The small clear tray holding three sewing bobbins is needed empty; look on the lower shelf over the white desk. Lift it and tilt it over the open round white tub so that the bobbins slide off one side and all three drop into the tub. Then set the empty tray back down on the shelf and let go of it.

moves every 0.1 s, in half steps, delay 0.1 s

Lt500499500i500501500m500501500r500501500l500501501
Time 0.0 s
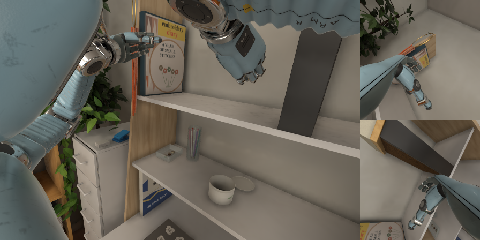C517 R523492358469494595585542530108t516523626i525655627m507655627r489656622l472656603e556500258 L473481402595485528530518406108t516477626i525345627m507345627r489344622l472344603e401550384

L498506502501502504500t500492502i500512500m500512500r500512500l500508503
L493516505502506511500t500490502l500509503
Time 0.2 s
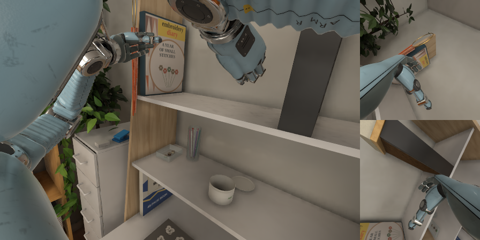C517 R523492358469494595585542530108t516523626i525655627m507655627r489656622l472656603e556500258 L473481402595485528530518406108t516477626i525346627m507346627r489345622l472345604e401550384

L486528507505510517500t500489500i500512500m500512500r500512500l500511501
L480538508508514522500t500489500i500512500m500512500r500512500l500511499
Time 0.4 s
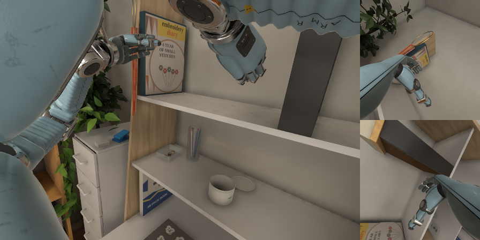C517 R523492358469494595585542530108t516523626i525655627m507655627r489656622l472656603e556500258 L472483402596488526528520406100t516471628i525355627m506354627r489354622l472352607e399552383

L478546508509516526500t500489499i500512500m500512500r500512500l500511499
L478552508511516529500t500492499i500512500m500512500r500512500l500511499
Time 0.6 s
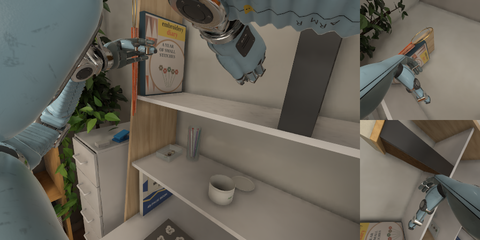C517 R523492358469494595585542530108t516523626i525655627m507655627r489656622l472656603e556500258 L470488403598496520521525405088t516465629i525361627m506360627r489360622l472359607e392558380

L480556508512514531500t500493499i500512500m500512500r500512500l500512500
L480558508512514531500t500492500i500512500m500512500r500512500l500512500
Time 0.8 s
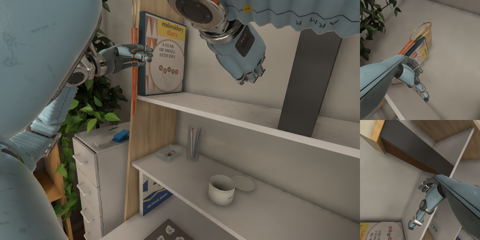C517 R523492358469494595585542531108t516523626i525655627m507655627r489656622l472656603e556500258 L467496404599509513509532406071t516458628i525371627m506370627r489370622l472368606e386565376

L480560508512514531500t500488500i500512500m500512500r500512500l500512500e453544458
L482562509512512531500t500489500i500512500m500512500r500512500l500512500e457538459
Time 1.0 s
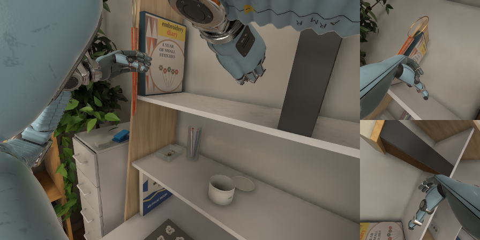C517 R523492358469494595585542531108t516523626i525655627m507655627r489656622l472656603e556500258 L465503405598521508499537407059t516454628i525379627m506378627r489378622l472376606e381571372

L484564507512510531500t500488499i500505500m500505500r500505500l500505500e461534460
L485568505514510531500t500488499i500505500m500505500r500505500l500504500e463530458
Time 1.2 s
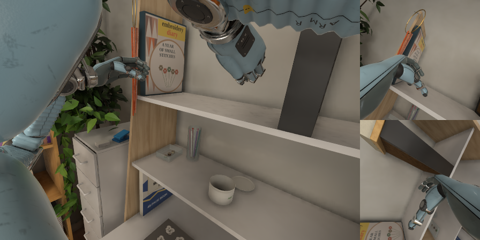C517 R523492358469494595585542531108t516523626i525655627m507655627r489656622l472656603e556500258 L464509405595529505493540409047t516448628i525384627m506384627r489383622l472382606e376575367

R500500498 L486570507514510531500t500488499i500503500m500503500r500503500
L490570508516508532500t500499500l500502500
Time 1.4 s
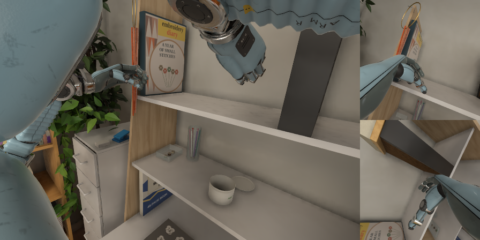C517 R523492358469494595585542531108t516523626i525655627m507655627r489656622l472656603e556500258 L462517406591540503484543411037t516441627i525387627m506386627r489386622l472384606e372579362

L492574509516506532500t500493500i499508499m500505499
L494576511516506532500t500497500i500502500m500501500
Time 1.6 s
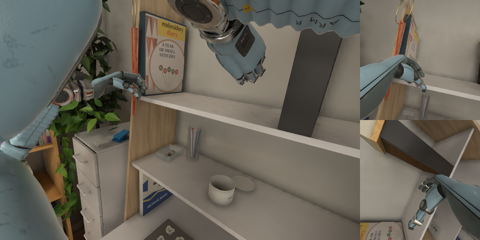C517 R523492358469494595585542530108t516523626i525655627m507655627r489656622l472656603e556500258 L460526407586551503476546415030t516435627i525389627m506389627r489388622l472386606e369582358

L498576512516506532500t501489498i500505499m500503499
L501576515519504530500t500497499i500498500m500499500
